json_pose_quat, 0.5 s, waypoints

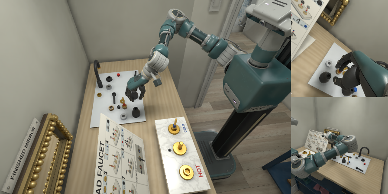R 562 -55 156, 1 0 -100, 100 0 1, 23, tips 15 28 125, 24 66 125, 6 65 125, -10 40 66, -21 39 60. Base. Camera 566 456 717, -7 -67 -74, -99 12 -2
{"arm": {"position": [0.562, -0.055, 0.156], "rotation": [0.002, 0.706, 0.709, 0.003], "gripper": 0.023, "thumb": [0.015, 0.028, 0.125], "index": [0.024, 0.066, 0.125], "middle": [0.006, 0.065, 0.125], "ring": [-0.010, 0.040, 0.066], "little": [-0.021, 0.039, 0.060]}, "base": [0.000, 0.000, 0.000]}

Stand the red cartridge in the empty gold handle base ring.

{"arm": {"position": [0.637, -0.126, 0.119], "rotation": [0.003, 0.736, 0.677, 0.002], "thumb": [0.015, 0.028, 0.124], "middle": [0.006, 0.066, 0.125], "ring": [-0.010, 0.040, 0.065]}}
